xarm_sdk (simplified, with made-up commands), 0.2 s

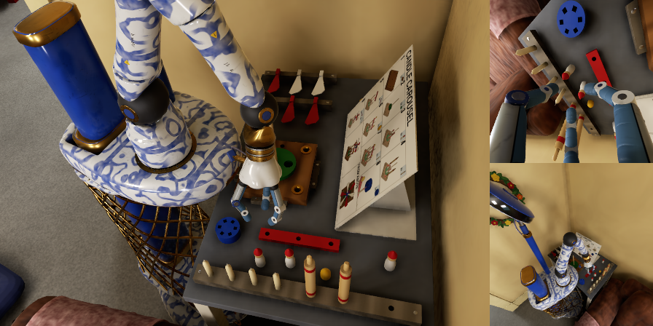R 360 -39 932, 9 -33 -94, 69 70 -18, 46, tips 0 -31 147, 27 16 147, -27 15 147. Base. Camera 685 -429 1694, -43 49 -75, 84 52 -14
arm.set_servo_cartesian([359.7, -38.8, 931.9, -169.1, 17.1, 138.5])
arm.set_gripper_position(276)
arm.move_thumb(0.0, -31.1, 146.8)
arm.move_index(27.2, 15.7, 146.5)
arm.move_middle(-26.6, 15.2, 147.0)
base.move(0.0, 0.0, 0.0)

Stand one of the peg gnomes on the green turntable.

arm.set_servo_cartesian([367.2, -77.0, 900.7, -169.3, 17.5, 138.7])
arm.set_gripper_position(275)
arm.move_thumb(0.0, -31.2, 146.8)
arm.move_index(27.3, 15.4, 147.2)
arm.move_middle(-26.8, 15.2, 147.0)
base.move(0.1, 0.0, 0.0)
